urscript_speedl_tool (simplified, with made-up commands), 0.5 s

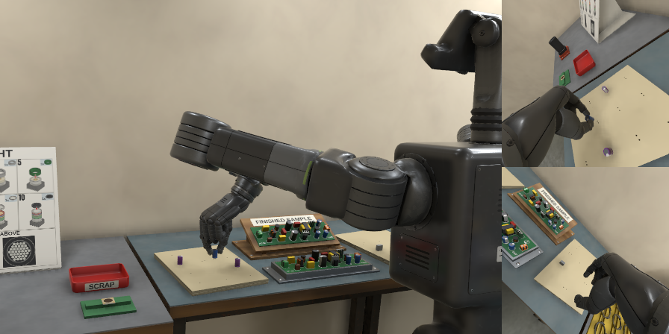R 474 357 1389, 0 100 0, -60 0 80, 24, tips 15 19 124, 15 74 125, 6 43 74, -10 40 66, -21 39 59. L -59 437 1221, 0 100 0, 88 0 48, 1, tips 16 -35 124, 16 -58 125, 7 -44 64, -10 -41 57, -21 -41 52. Camera 1301, 1 19 98, 100 -6 0

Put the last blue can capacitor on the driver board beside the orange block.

right: speedl(in_tool([0.000, 0.000, 0.000, 0.00, 0.00, 0.00]), a=5)
right: rq_move(190)
right: set_thumb([0.000, 0.000, 0.000])
right: set_index([0.000, 0.000, 0.000])
right: set_middle([0.000, 0.000, 0.000])
right: set_ring([0.000, 0.000, 0.000])
right: set_little([0.000, 0.000, 0.000])
left: speedl(in_tool([-0.005, 0.039, -0.021, 0.01, 0.00, 0.21]), a=5)
left: rq_move(253)
left: set_thumb([0.000, -0.002, 0.000])
left: set_index([0.002, 0.004, -0.002])
left: set_middle([0.000, -0.002, -0.003])
left: set_ring([0.000, -0.004, -0.004])
left: set_little([-0.001, -0.002, -0.002])
